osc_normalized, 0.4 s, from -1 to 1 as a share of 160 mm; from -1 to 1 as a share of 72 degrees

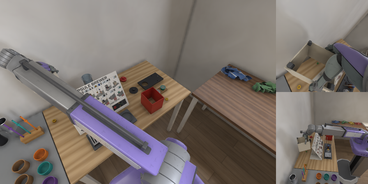R 793 276 382, 19 23 -95, 53 -84 -10, 93, tips 15 -22 117, 21 110 115, 4 108 121, -12 116 113, -28 114 89. Base. Camera 22 130 894, 55 -36 -75, -55 -84 0

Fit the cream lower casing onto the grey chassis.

[-0.193, 0.111, 0.241, -0.003, -0.004, 0.221, -0.99, -0.004, -0.006, -0.003, 0.000, 0.000, 0.000, 0.000, 0.000, 0.000, -0.005, -0.008, 0.004, 0.000, 0.000, 0.000, 0.000, 0.000, 0.000]
